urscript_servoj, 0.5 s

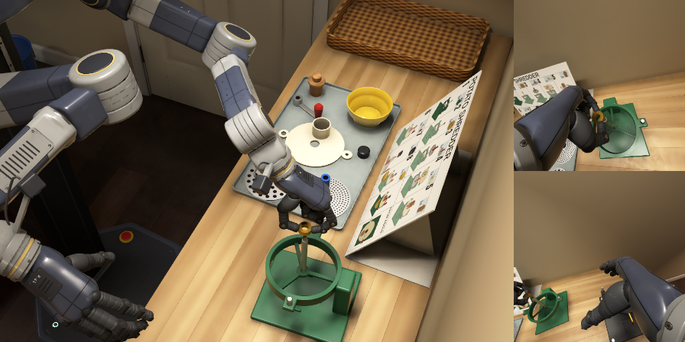R joints -19 103 83 104 -51 -100 -37, 525 -320 1219, 31 59 -74, 88 -47 -1, 96, tips 15 -12 123, 21 106 124, 4 106 125, -13 107 122, -28 104 102. L joints 3 70 -63 59 31 -80 77, 661 -6 1040, 3 -25 -97, -91 -41 7, 11, tips 17 -29 106, 18 -64 108, 6 -45 62, -10 -42 56, -22 -41 51. Torso joints 667. Base. Camera 917 -597 1997, -33 55 -77, 87 48 -3
servoj([-0.3252, 1.7990, 1.4534, 1.8140, -0.8844, -1.7480, -0.6445]) # right
rq_move(0) # right
set_thumb([0.015, -0.012, 0.123]) # right
set_index([0.021, 0.106, 0.124]) # right
set_middle([0.004, 0.106, 0.125]) # right
set_ring([-0.013, 0.107, 0.122]) # right
set_little([-0.028, 0.104, 0.102]) # right
servoj([0.0506, 1.2283, -1.0948, 1.0308, 0.5348, -1.3878, 1.3495]) # left
rq_move(226) # left
set_thumb([0.017, -0.029, 0.106]) # left
set_index([0.018, -0.064, 0.108]) # left
set_middle([0.006, -0.045, 0.062]) # left
set_ring([-0.010, -0.042, 0.056]) # left
set_little([-0.022, -0.041, 0.051]) # left
set_torso([0.667])
set_base([0.000, 0.000, 0.0000])

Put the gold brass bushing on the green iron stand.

servoj([-0.3236, 1.7992, 1.4540, 1.8130, -0.8845, -1.7491, -0.6448]) # right
servoj([0.0325, 1.2289, -1.0928, 1.0001, 0.5356, -1.3674, 1.3398]) # left
rq_move(255) # left
set_thumb([0.017, -0.034, 0.104]) # left
set_index([0.019, -0.057, 0.105]) # left
set_middle([0.006, -0.045, 0.063]) # left
set_ring([-0.011, -0.042, 0.056]) # left
set_little([-0.021, -0.041, 0.051]) # left
set_base([0.000, 0.000, -0.0002])
